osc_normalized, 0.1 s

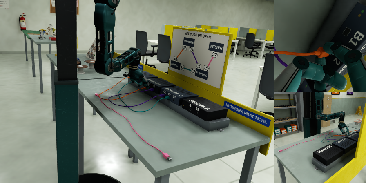R 382 172 928, 63 11 -77, 76 12 64, 24, tips 0 29 106, 13 8 156, -14 8 157. Base. Camera -152 -1222 1369, 31 90 -30, 95 -31 7

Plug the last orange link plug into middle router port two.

[0.027, 0.007, 0.000, 0.000, 0.000, 0.000, 0.88, 0.000, 0.000, 0.000, 0.000, 0.000, 0.000, 0.000, 0.000, 0.000, 0.000, 0.000, 0.000]
